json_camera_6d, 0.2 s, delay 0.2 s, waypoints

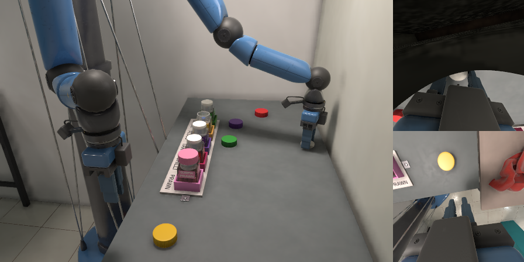R -173 128 639, 3 89 46, -16 45 -88, 17. L 385 36 1061, 3 89 45, -51 40 -76, 50. Base. Camera 541, -2 -89 -45
{"right": {"position": [-0.173, 0.128, 0.639], "rotation": [0.986, 0.051, -0.159, -0.165, 0.454, -0.876], "gripper": 0.017}, "left": {"position": [0.385, 0.036, 1.061], "rotation": [0.858, 0.213, -0.468, -0.514, 0.400, -0.759], "gripper": 0.050}, "base": [0.000, 0.000, 0.000]}

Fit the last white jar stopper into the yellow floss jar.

{"right": {"position": [-0.172, 0.128, 0.639], "rotation": [0.987, 0.049, -0.151, -0.157, 0.454, -0.877], "gripper": 0.017}, "left": {"position": [0.385, 0.034, 1.060], "rotation": [0.860, 0.214, -0.464, -0.511, 0.398, -0.762], "gripper": 0.030}, "base": [0.000, 0.000, -0.001]}
